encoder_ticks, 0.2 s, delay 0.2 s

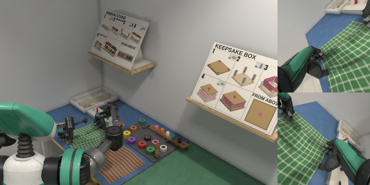R joints 105 31 -89 43 113 -59 -40, 744 -217 27, -4 2 -100, 69 72 -1, 49, tips 15 15 125, 21 78 126, 4 79 125, -13 79 122, -28 80 109. L joints 102 5 -89 77 47 -97 105, 620 -41 16, 3 -2 -100, -82 -57 -2, 39, tips 15 -19 125, 21 -73 125, 4 -73 125, -13 -74 122, -28 -75 110. Torso joints 114. Base. Camera -888 -489 1165, 88 1 -47, 2 -100 1
3239,2401,1037,2540,3330,1373,1591,49,15,15,125,21,78,126,4,79,125,-13,79,122,-28,80,109,3203,2105,1032,2920,2580,939,3242,39,15,-19,125,21,-73,125,4,-73,125,-13,-74,122,-28,-75,110,114,0,0,2048

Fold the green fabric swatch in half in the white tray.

3239,2395,1038,2531,3331,1371,1587,49,15,15,125,21,78,126,4,79,125,-13,79,122,-28,81,109,3199,2102,1027,2915,2576,942,3243,23,15,-28,124,21,-70,125,4,-70,126,-13,-68,122,-28,-70,110,113,0,0,2048
